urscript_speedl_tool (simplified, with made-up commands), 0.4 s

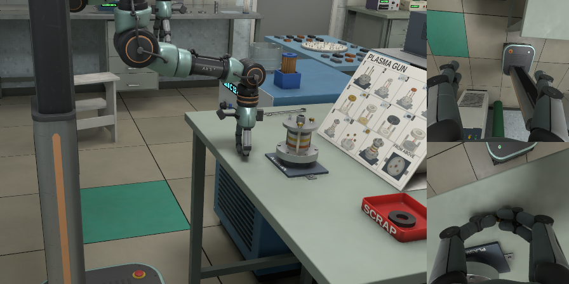R 110 549 1293, 0 100 0, -7 0 100, 2, tips 0 -11 129, 12 7 131, -12 8 131. L -161 329 1729, 0 100 0, 33 0 -94, 126, tips 0 75 145, 12 -74 147, -12 -74 147. Base. Camera 554, 2 37 93, 100 -4 0

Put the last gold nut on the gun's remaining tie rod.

right: speedl(in_tool([0.000, -0.002, -0.029, 0.00, 0.00, 0.00]), a=5)
right: rq_move(255)
right: set_thumb([0.000, 0.000, 0.000])
right: set_index([0.000, 0.000, 0.000])
right: set_middle([0.000, 0.000, 0.000])
left: speedl(in_tool([0.000, 0.000, 0.000, 0.00, 0.00, 0.00]), a=5)
left: rq_move(0)
left: set_thumb([0.000, 0.000, 0.000])
left: set_index([0.000, 0.000, 0.000])
left: set_middle([0.000, 0.000, 0.000])
set_base([0.000, 0.000, 0.000])
